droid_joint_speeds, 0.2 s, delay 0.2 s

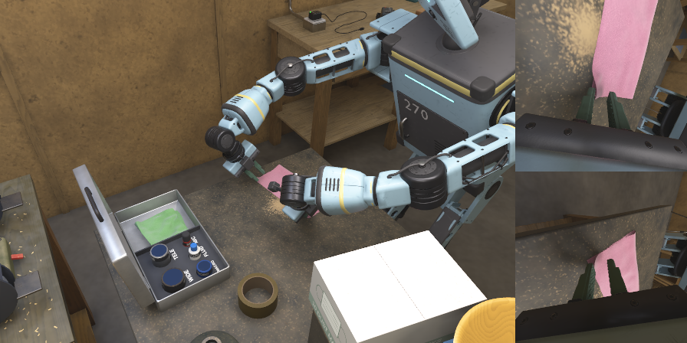R joints 103 22 -107 40 117 -100 99, 536 -266 32, -56 11 -82, -83 -15 54, 22. L joints 101 -1 -104 48 -56 80 -35, 489 -47 32, -48 -29 -83, -83 -15 53, 22. Torso joints 438. Base. Camera 1054 643 930, -38 -66 -65, -87 50 0

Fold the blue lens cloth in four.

[0.22, 0.31, 0.07, 0.63, -0.11, 0.35, 0.23, 0.80, 0.28, 0.16, -0.12, 0.50, -0.15, -0.32, 0.26, 0.80, 0.002, 0.000, 0.000, 0.00]
